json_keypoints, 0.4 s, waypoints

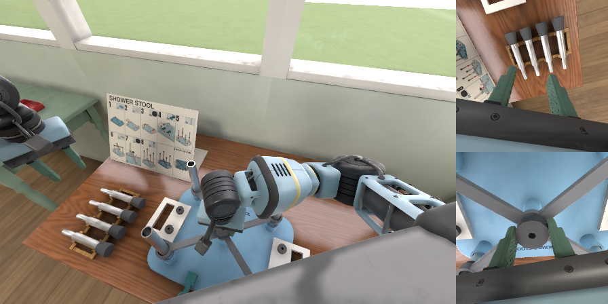R 348 -48 129, 0 -1 -100, 43 90 -1, 43. L 518 298 303, -1 -1 -100, -48 88 0, 45. Base. Camera 171 -19 652, 65 -16 -74, -24 -97 0
{"right": {"points": [347.7, -46.8, 249.2, 334.9, -76.1, 129.4, 361.7, -19.7, 129.0]}, "left": {"points": [519.0, 298.7, 422.7, 502.1, 326.4, 302.7, 533.3, 269.4, 302.7]}, "base": [0.0, 0.0, 0.000]}

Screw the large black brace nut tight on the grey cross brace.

{"right": {"points": [344.7, -44.9, 248.1, 319.5, -52.0, 128.1, 371.3, -42.0, 128.2]}, "left": {"points": [518.9, 299.0, 422.7, 502.0, 326.7, 302.7, 533.2, 269.8, 302.7]}, "base": [-0.1, 0.1, 0.000]}
